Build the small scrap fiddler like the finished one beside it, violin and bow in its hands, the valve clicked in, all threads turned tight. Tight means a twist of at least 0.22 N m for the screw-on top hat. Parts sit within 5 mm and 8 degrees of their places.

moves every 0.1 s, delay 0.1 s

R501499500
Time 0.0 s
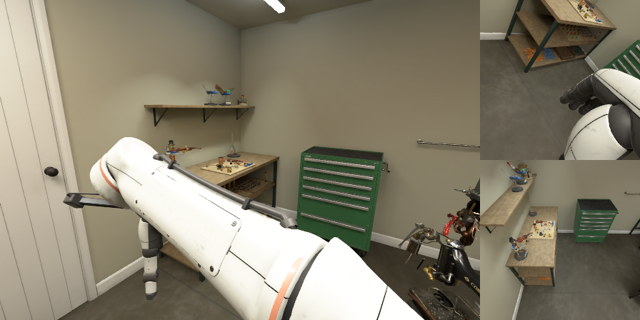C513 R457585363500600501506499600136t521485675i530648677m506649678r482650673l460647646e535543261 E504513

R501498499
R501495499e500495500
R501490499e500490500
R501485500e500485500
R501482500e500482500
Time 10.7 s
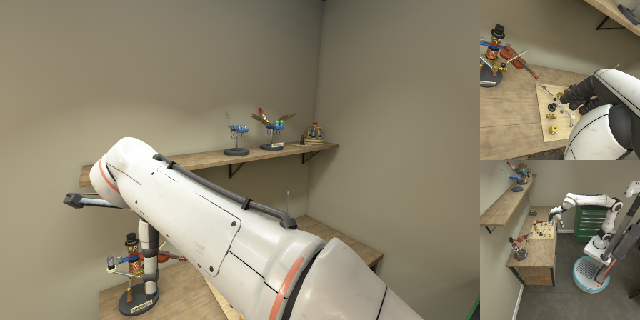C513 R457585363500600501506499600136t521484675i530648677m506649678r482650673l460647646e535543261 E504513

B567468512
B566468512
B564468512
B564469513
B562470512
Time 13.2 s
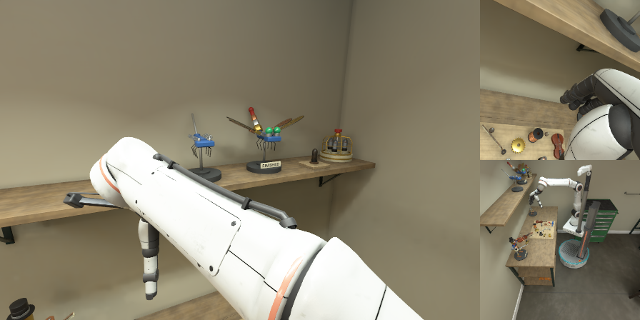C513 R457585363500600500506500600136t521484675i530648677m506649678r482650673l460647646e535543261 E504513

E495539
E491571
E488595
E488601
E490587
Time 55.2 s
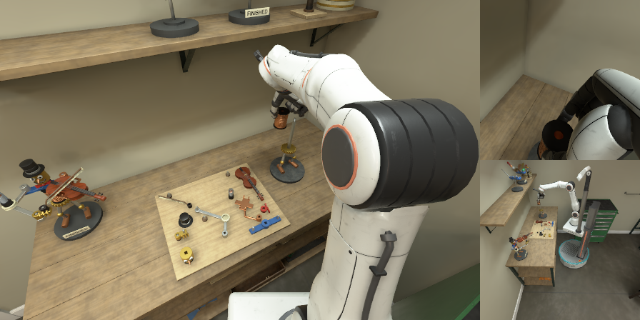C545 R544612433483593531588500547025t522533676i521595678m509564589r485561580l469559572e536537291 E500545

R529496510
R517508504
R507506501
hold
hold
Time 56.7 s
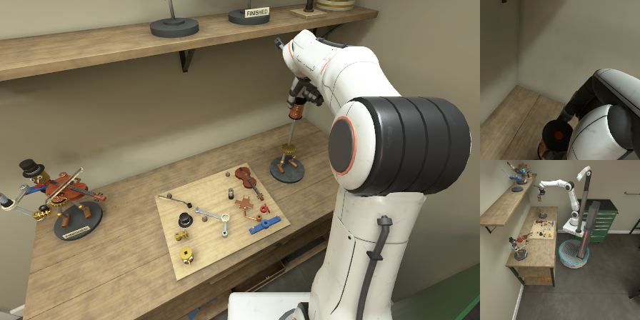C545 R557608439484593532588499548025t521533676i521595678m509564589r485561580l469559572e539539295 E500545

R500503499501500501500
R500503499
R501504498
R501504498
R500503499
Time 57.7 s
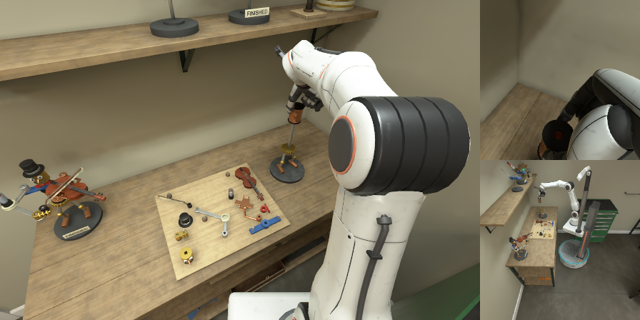C545 R557613439483593532588500548025t521533676i521595678m509564589r485561580l469559572e539539296 E500545

R500503499
R500503498
R500502498
hold
hold
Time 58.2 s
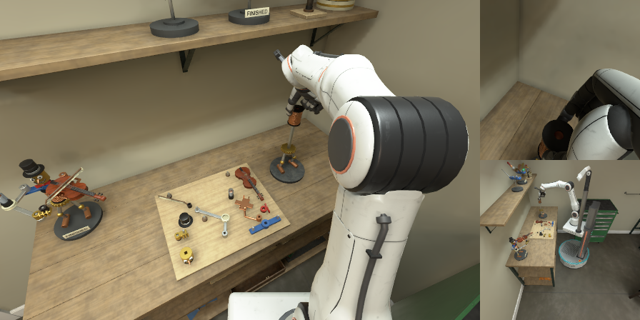C545 R557616439483593532588500548025t521533676i521595678m509564589r485561580l469559572e539539296 E500545

hold
R501514499
R501529499
R501537499499501500500
R500534499
R500534498
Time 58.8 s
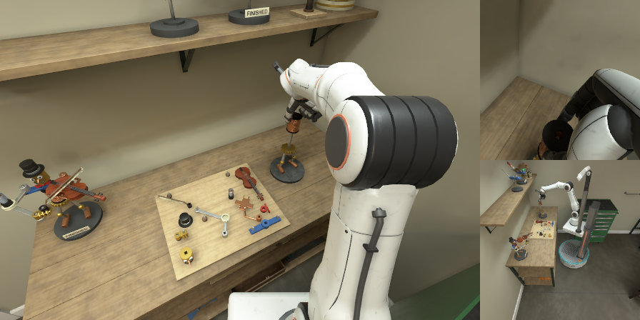C545 R557627439483593532588500548025t521533676i521595678m509564589r485561580l469559572e539540299 E500545

R500534498
R501534499
R501533499
R500523498
R500512498
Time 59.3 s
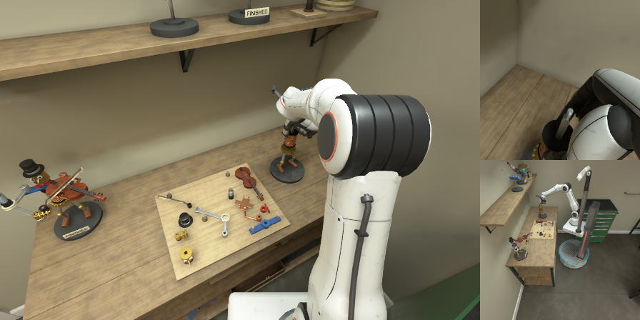C545 R557647439483593531588500548025t521533676i521595678m509564589r485561580l469559572e540544306 E500545

R500503498
hold
R501499499
hold
hold
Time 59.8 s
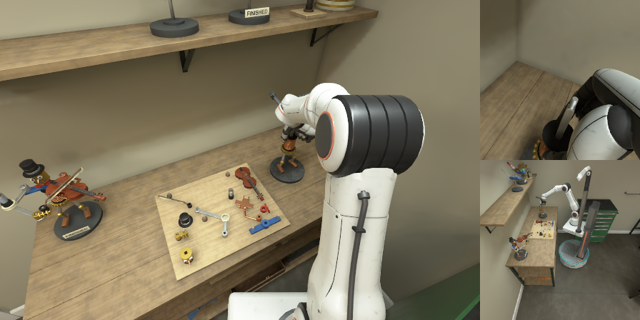C545 R557650439483593532588500547025t521533676i521595678m509564589r485561580l469559572e540544307 E500545

hold
R500500499t501512498i502487497
Rt500501500i500499500
Rt500499500i500501500
Rt500499500i500502500
Rt500499500i500502500
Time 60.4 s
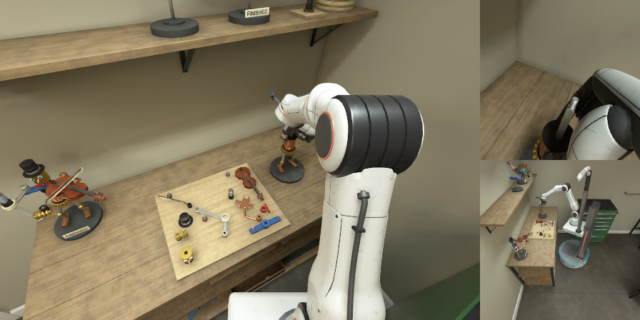C545 R557650439483593532588500547028t521530676i521597678m509564589r485561580l469559572e540544307 E500545

Rt500498500i500502500
Rt500492500i500510500m500499506r500499502l501498503
Rt500489500i500513500m500498510r500497509l501496505
Rt501492500m500497511r500499507l501497508
Rt501498500m499500509r500499504l500499504
Rm499501506r500500503l501500502
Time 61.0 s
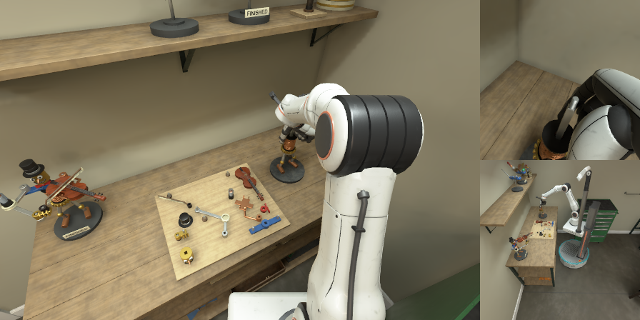C545 R557650439483593532588500547044t521520676i521611678m509561600r486559587l469556579e539544307 E500545

Rr500500503l501500502
R501496496500503500500m500500502r500500503
R503492490500509499500r500500503l500500502
R503489481499516498500r500500503l500500503
R501489473498523498500r500499502
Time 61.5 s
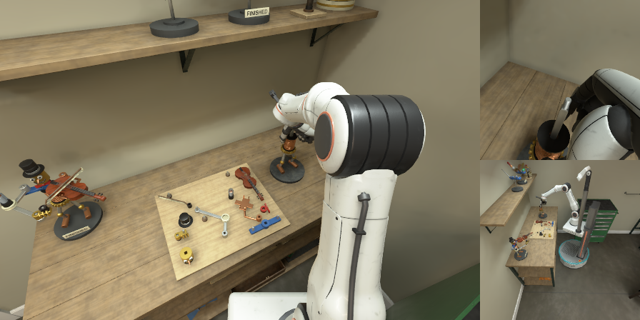C545 R558648436487593533592499539043t522522676i521611678m509562605r486558591l469556582e539544306 E500545

R495493468498527498500r500499502l501500502
R488501466497529498500
R483508464497529498500
R479512463496529498500
R477514462496529499500
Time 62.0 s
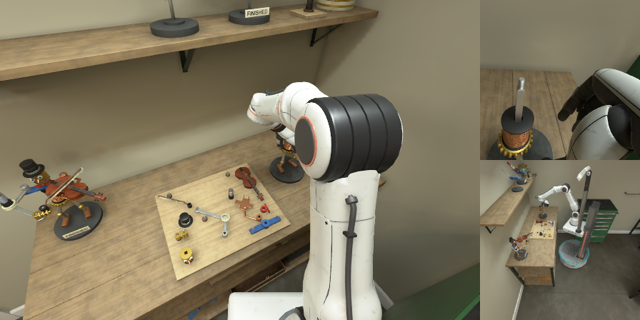C545 R554648418506595532599497488043t522522676i521611678m509562605r486557594l470555584e532544305 E500545

R476517462496529500500
R475519461496529500500
R475519461495529500500
R475519461496529501500
R477519461496529502500
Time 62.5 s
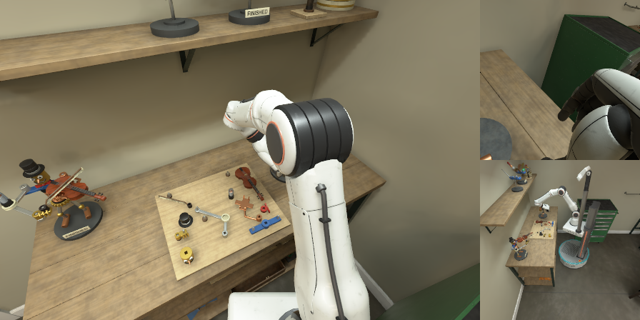C545 R541658397521596519579494438043t522522676i521611678m509562605r486557594l470555584e524550313 E500545

R478518460496529502500
R479517460496529502500
R481517459496529503500
R484517459497529503500
R486518461497529503500
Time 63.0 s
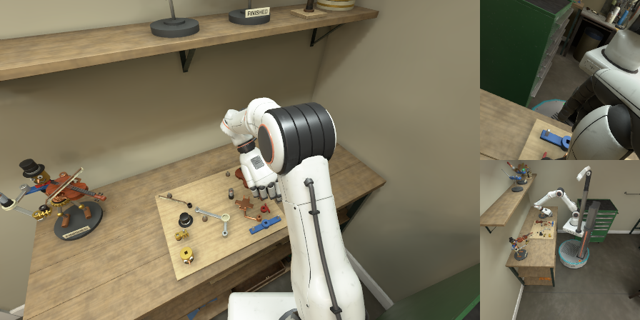C545 R530668375524597501536492407043t522522676i521611678m509562605r486557594l470555584e522555319 E500545

R484521464497529504500
R484521471498526504500
R488517480499519503500
R492511488499512503500
R497505495
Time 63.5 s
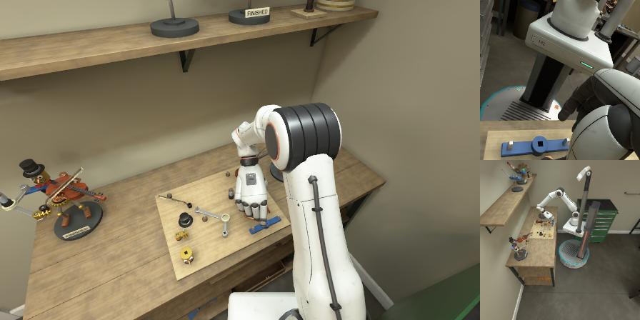C545 R521678360519598489493490401043t521522676i521611678m509562605r486557594l470555584e525556321 E500545

hold
hold
R503501499t500503500i500497500
R505502498t500509500i500491500
R506503498t500502500i500498500
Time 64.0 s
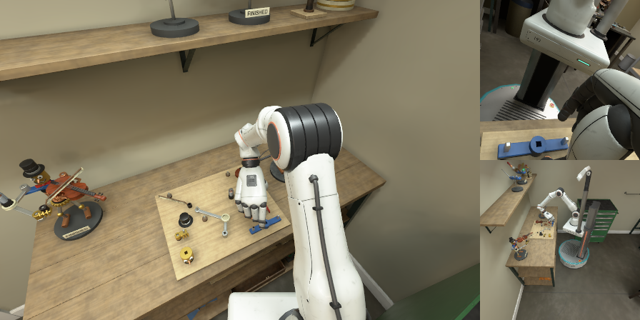C545 R521680359517598488490490401041t522523677i521610678m509562605r486557594l470555584e526557322 E500545

R506502499500501500500t500508499i501493499m500500499r500500499l500500499
R506503499t500501500i500497500m500500501r500499500l501500500
R506503498t500504500i500495500
R506503498t500503500i500496500m500500501r500500501l500500501
R505504498t500504500i500496500
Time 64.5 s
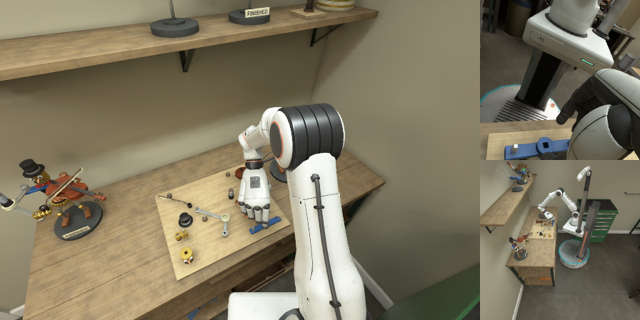C545 R524682359517598488490489401031t521530676i522602678m509561605r486557594l470555584e527557322 E500545

R503513499t500501500
R501521499t501510499i501489498m500500497r500501497l501500498
R501521499t500501500i500499500m500501500r500500499l501500500
R501515499501500501500t500504499i500495499m500501500l501500499
R501507499t499497501i499505501m500500502r500500502l500500501
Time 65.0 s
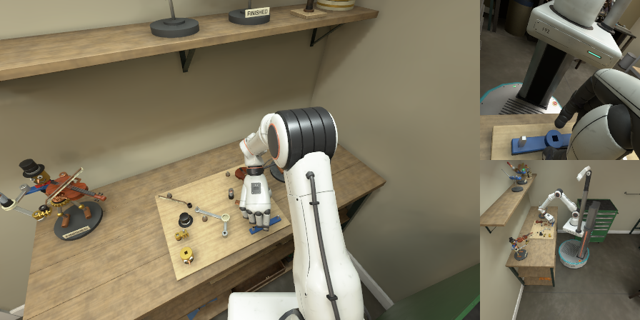C545 R525690359517598487489489401021t522537676i522596678m509562604r486557593l470555584e527561326 E500545

Rm500500501r500500501
R500500499
Rt500498500
Rt500503500i500497500
Rt499505500i499495500
Rt499504500
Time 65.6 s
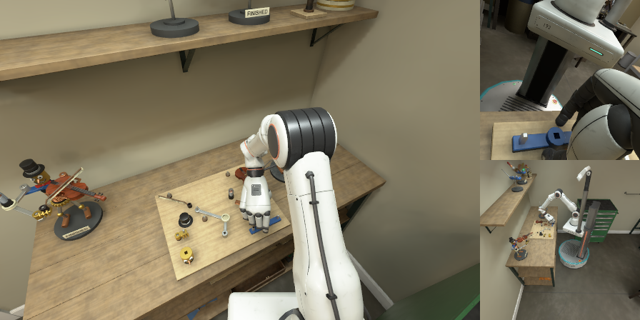C545 R525692359516598488489490401023t522536676i522598678m509562606r486557594l470555585e527562327 E500545

Rt500504500i500495500
Rt500504500i500494500
hold
R501499499t500504500i500497500
Rt500504499i501494498
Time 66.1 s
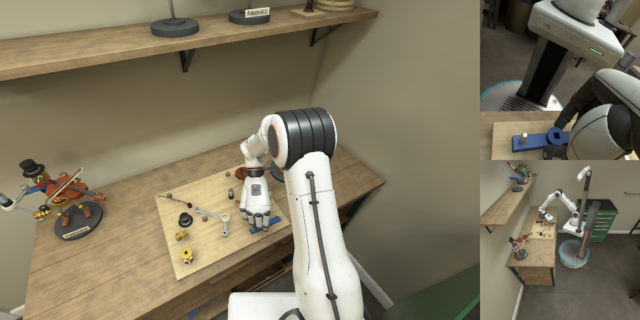C545 R525692359516598488489490401014t522541677i521591679m509562605r486557594l470555585e527562327 E500545

Rt501512497i502486496m500500496r500500496l501501497
Rt501520494i503479493m500499495l501501496
Rt501522493i503478493m500500495r500500496
R501496499t502522493i504478493m500500495r500500496l501501496
R500492499m500500495r500500496
R500486499m500500496r500501496l501501497
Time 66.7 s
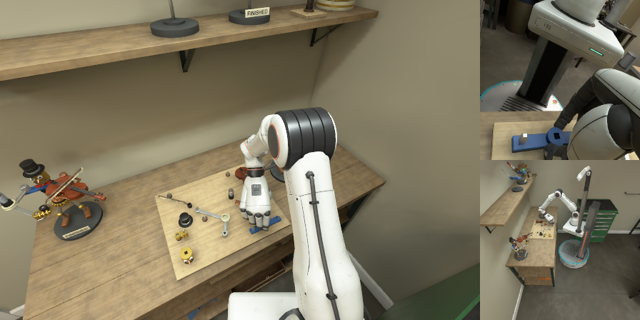C545 R525691359516598488489490401011t522543676i522589678m509562600r486557589l470557580e527561327 E500545

R501482499m500500496r500501496l500501497
R501477499m500500496r500501496l500500497
R500476499m500500496r499501496l500501497
R500484500m500500496r499501497l500501497
hold
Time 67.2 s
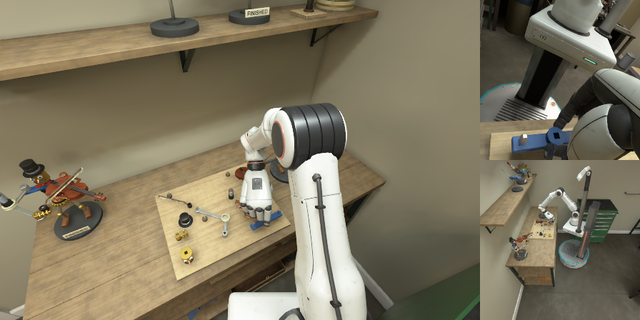C545 R525681359516598488489490401011t522543676i523589678m509562593r486558583l470558575e528556322 E500545

R501499499m500502498r500502498l500501498
hold
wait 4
R501499499
hold
hold
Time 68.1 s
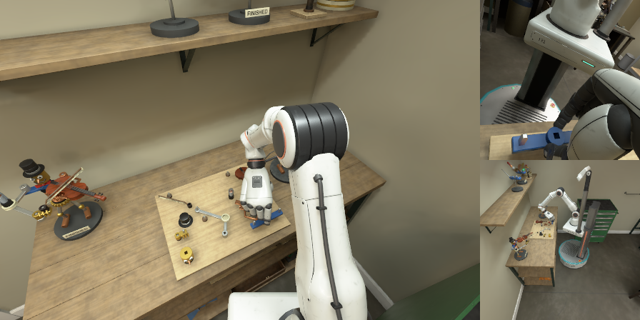C545 R525680359516598488489490401012t522543676i523589678m509564589r486560580l469560572e528556322 E500545

R505493503500497500500
R509486508500492500500
R512479514500487500500
R514475520500482500500t503522494i502478493r499501499
R515469531500476499500
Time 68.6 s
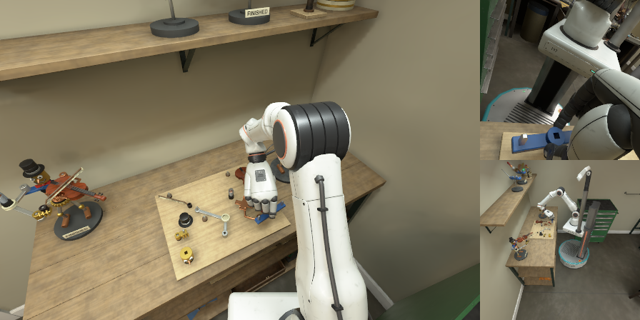C545 R529674364517598490504490401012t522543676i523589678m509564589r486560580l469560572e528555321 E500545

R516464539500472499500
R515463542501471499500
R515463543501470499500
R514464541501469498500
R514465538501470498500
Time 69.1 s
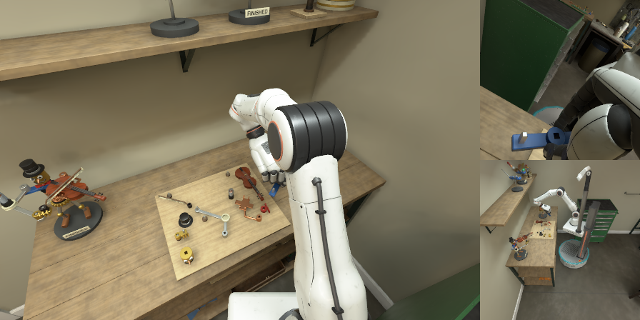C545 R538655386519598501554490416012t522543676i522589678m509564589r485561579l469560572e526554319 E500545

R515466536501470499500
R515466535501470499500
R515466534501469499500
R515466533502469499500
R516467531502469499500
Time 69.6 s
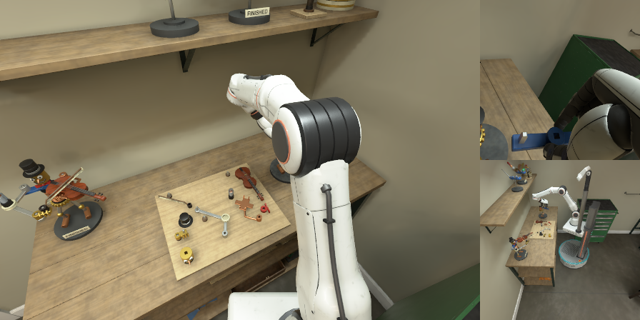C545 R545637406516598511591490459012t522543676i522589678m509564589r485561579l469560572e526549313 E500545

R516468529501470500500
R515469528501470500500
R514470527502470500500
R513473525502470500500
R512476523502470500500
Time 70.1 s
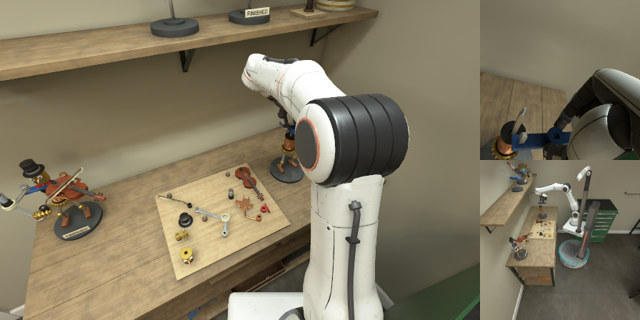C545 R552622422507598517599490514012t522543677i522589678m509564589r485561579l469560572e532542303 E500545

R511481521502470501500
R510483519502469501500
R508488516502469501500
R506492513502470501500
R505496510502472501500
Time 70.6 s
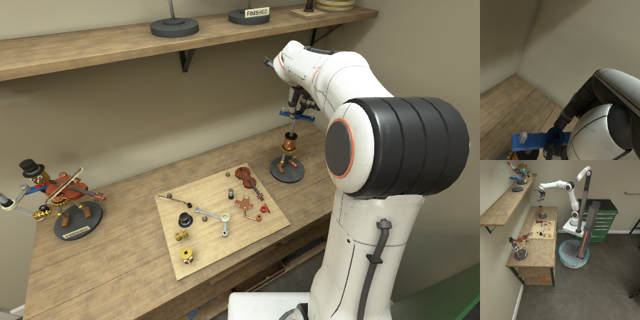C545 R556614433496598517575491565012t522543677i522589678m509564589r485561579l469560572e538538295 E500545

R503499507502474501500
R502501506502476501500
R502501505502479501500
R502502504502480501500
R501504504502480501500
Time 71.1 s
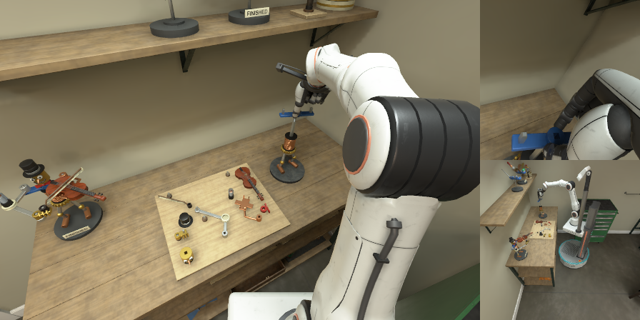C545 R557615437489598514539491592012t523543677i522589678m509564589r485561579l469560572e543538294 E500545

R501504504501480501500
R501501503501484501500
R501500502501489501500
R500499501502494501500
hold
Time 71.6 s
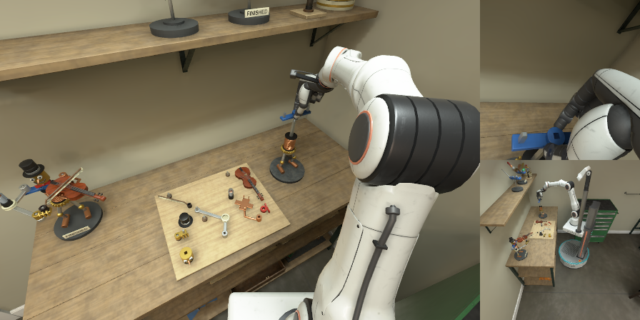C545 R557617439485598511511491599012t523543677i522589678m509564589r485561579l469560572e547540298 E500545

hold
hold
R500499498500499500500
R500501498500496500500
R501503498500495500500t501522493
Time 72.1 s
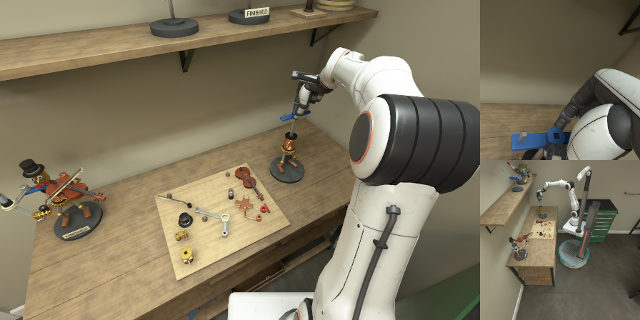C545 R557618439485598511509490599012t523543677i522589678m509564589r485561579l469560572e547540299 E500545

R501504498
R500503499
R500503499
R500504499
R500504499
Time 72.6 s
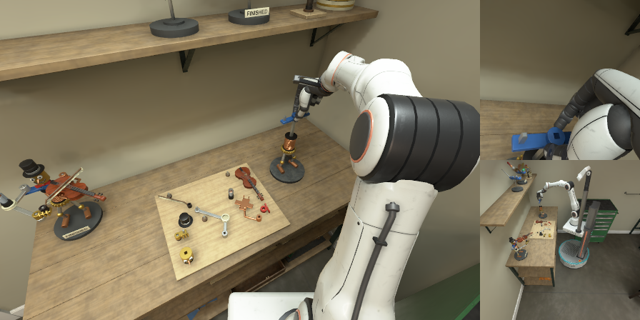C545 R557621438484598511505490599012t522543676i522589678m509564589r485561579l469560572e548541300 E500545

R500503499
R500503498
R500504498
R500504499
R500504499
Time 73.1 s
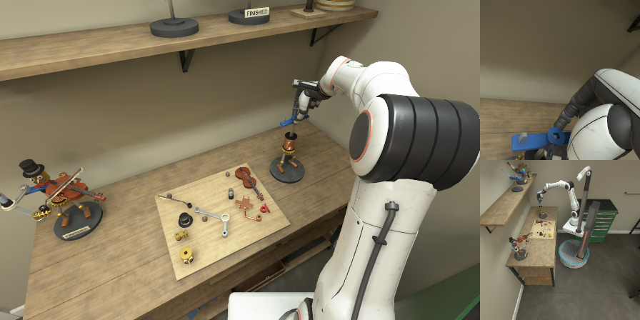C545 R557624438484598511505490599012t522543676i522589678m509564589r485561579l469560572e548541300 E500545

R500504499
hold
R501500499
hold
hold
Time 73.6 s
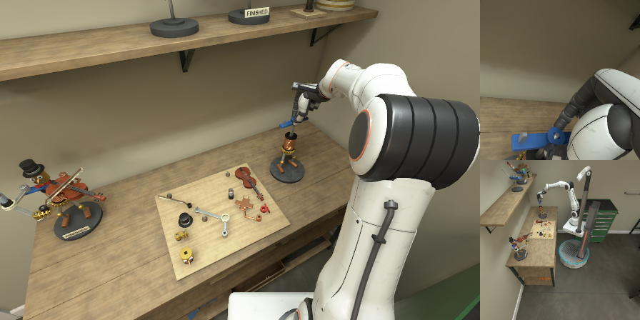C545 R557626438484598511505490599012t522543676i522589678m509564589r485561579l469560572e548541301 E500545

R500512499
R500526499
R500534499
R501530499500500500500
R501521498
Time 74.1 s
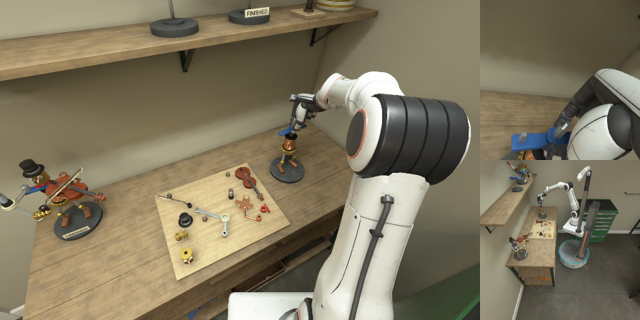C545 R557637438484598510505490599012t522543676i522589678m509564589r485561579l469560572e549543303 E500545

R501512499
R500504499
hold
hold
hold
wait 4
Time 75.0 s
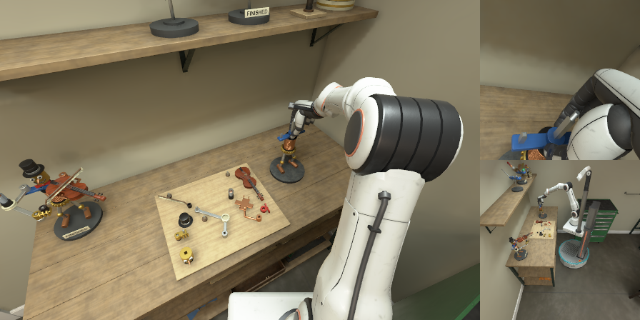C545 R557642438484598510505490599012t522543676i522589678m509564589r485561579l469560572e549544305 E500545

R500499499t500511497i502489497
Rt501500500i500499500
Rt500499500i500501500
Rt500499500i500502500
Rt500499500i500502500
Rt500498500i500502500
Rt500492500i500507500m500498504r500498505l501498504
Rt499493500m500499505l500498504
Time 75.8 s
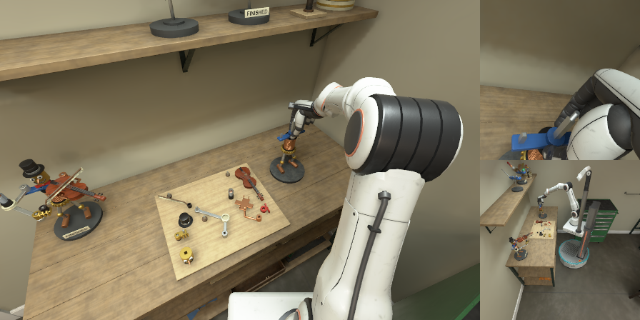C545 R557642439484598510505490599017t522540677i522592678m509564589r485561579l469560572e549544305 E500545

Rt499496500m499498511r501496506l501497508
Rm499499510r500499507l500499505
Rm500500504l500500505
Rm500500503r500500506l501500502
R501491498500499500500m500500503r500500503l501500502
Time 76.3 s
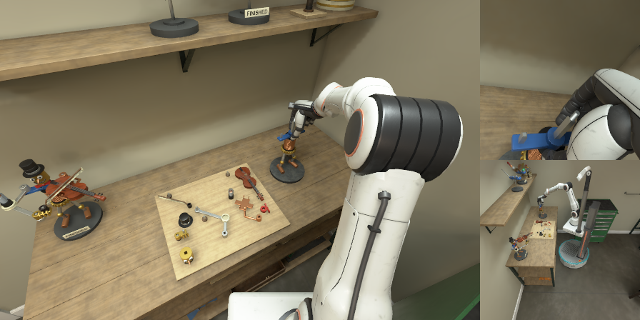C545 R557642439484598510505490599025t521534677i522599678m509561601r486558589l469557581e549544305 E500545

R502479498499496500500m500500503r500500503l501500502
R497463497499493500500m500501503r500500502l500500502
R488449495499493500500l500499502
R479457485499493500500l501499501
R472483468499493500500l501499501
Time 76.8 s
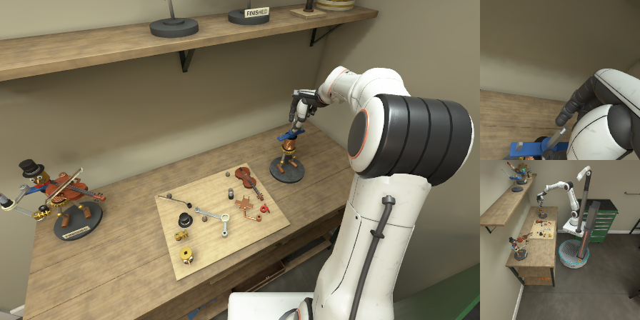C545 R555628437484598508497491600025t521534677i522599678m509562605r486557594l469556584e548542302 E500545

R472511456498492500500
R477528452498491500500
R483538452498491500500
R486541453498491500500
R487543453498490500500
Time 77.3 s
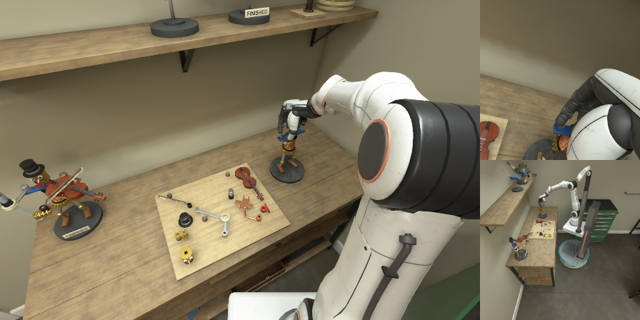C545 R542634416484599504482493598025t521534677i522599678m509562605r486557594l470555585e544536287 E500545

R488543454498490500500
R488544455497490500500
R487545457497490500500
R487547460498488500500
R486551464498486500500
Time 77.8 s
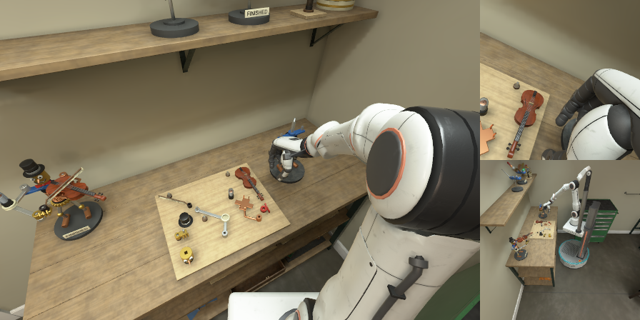C545 R535658391485599498464496593025t521534677i522599678m509562605r486557594l470555585e544534283 E500545

R488547472498486499500
R491535482498489499500
R495520489499494500500
R498508495
R500500499500499500500
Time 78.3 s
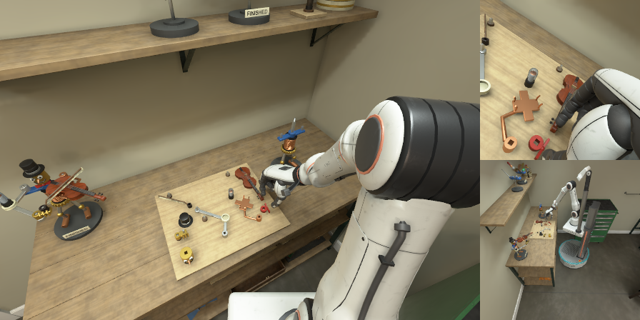C545 R529679378488599493445499584025t521534677i522599678m509562605r486557594l470555585e546538293 E500545

hold
hold
hold
R493506495500502500500t500503499i500497499
R488512491500503500500t500508499i500492499m500500498r500500498l500500498
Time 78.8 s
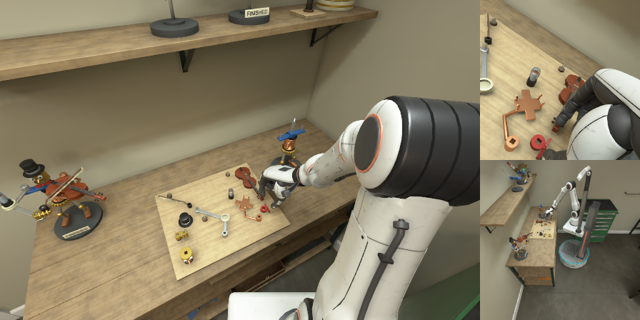C545 R529680378488599492445500583025t521534677i522599678m509562605r486557594l470555585e546538293 E500545

R490520492t500503500i500497500m499500500r500500499l500500499
R497524496t500507499i500493499m500500498r500500497l500500498
R501522499t500496500i499503500m500500502r500500501l500500501
R501516499
R500507499t500495501
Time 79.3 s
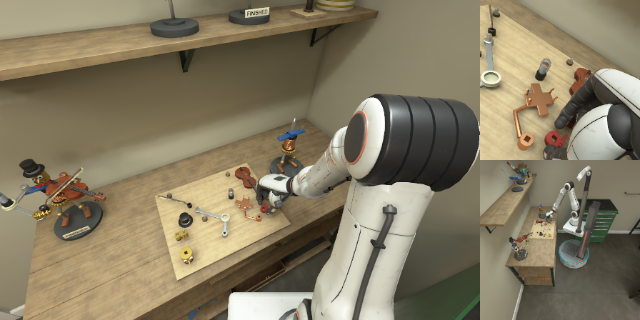C545 R526690376488599492447500585015t522541676i522593677m509562604r486557592l469555583e546541300 E500545

R500501499l501500501
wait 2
R500500499
R500501499
R500502499
R500499499
